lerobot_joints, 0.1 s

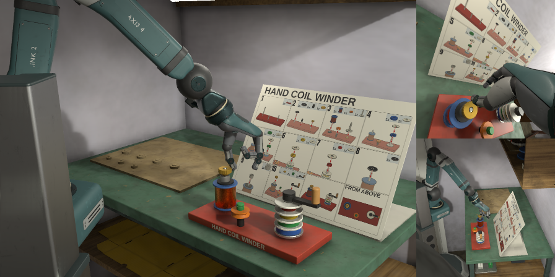R joints 68 4 133 6 1, 242 -404 123, 1 1 -100, 36 -93 -1, 17, tips 27 26 123, 15 74 125, 6 43 74. Torso joints 608. Base. Camera -767 -462 495, 95 13 -29, 12 -99 -4
{"j1.pos": 67.8, "j2.pos": 4.2, "j3.pos": 133.0, "j4.pos": 6.4, "j5.pos": 1.3, "grip.pos": 18, "thumb_x.pos": 27.3, "thumb_y.pos": 26.2, "thumb_z.pos": 123.4, "index_x.pos": 15.4, "index_y.pos": 73.5, "index_z.pos": 124.8, "middle_x.pos": 6.4, "middle_y.pos": 43.4, "middle_z.pos": 74.5, "t1.pos": 607.7, "forward.pos": 0.0, "left.pos": 0.0, "turn_left.pos": 0.0}

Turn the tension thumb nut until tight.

{"j1.pos": 67.8, "j2.pos": 3.9, "j3.pos": 133.1, "j4.pos": 6.5, "j5.pos": 1.3, "grip.pos": 35, "thumb_x.pos": 17.3, "thumb_y.pos": 9.2, "thumb_z.pos": 125.4, "index_x.pos": 15.4, "index_y.pos": 73.5, "index_z.pos": 124.8, "middle_x.pos": 6.4, "middle_y.pos": 43.4, "middle_z.pos": 74.6, "t1.pos": 607.5, "forward.pos": 0.0, "left.pos": 0.0, "turn_left.pos": 0.0}
